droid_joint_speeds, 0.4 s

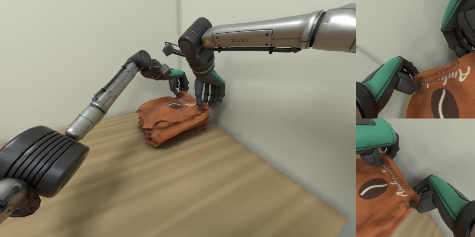R joints 142 6 -113 60 -87 84 -96, 701 -27 104, -6 7 -100, 83 -56 -9, 19, tips 15 30 124, 21 64 125, 4 64 125, -13 64 122, -28 66 109. L joints 104 11 -39 44 67 -60 -25, 824 55 106, 27 -24 -93, -69 62 -36, 19, tips 15 -30 124, 21 -64 125, 4 -64 125, -12 -64 122, -27 -64 109. Torso joints 71. Base. Head 6 8. Camera 270 9 306, 85 10 -51, 10 -99 -4

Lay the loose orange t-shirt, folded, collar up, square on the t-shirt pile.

[0.00, 0.00, 0.00, -0.01, 0.00, 0.01, -0.01, 0.67, 0.000, -0.009, 0.000, 0.000, 0.012, 0.000, 0.000, 0.012, 0.000, 0.000, 0.013, 0.000, 0.000, 0.017, 0.000, -0.01, 0.00, 0.00, 0.02, -0.01, 0.02, 0.01, 0.67, 0.001, 0.007, 0.000, 0.000, -0.012, 0.000, 0.000, -0.012, 0.000, 0.000, -0.015, 0.000, 0.000, -0.018, 0.000, 0.000, 0.000, 0.000, 0.000, 0.00, 0.00]
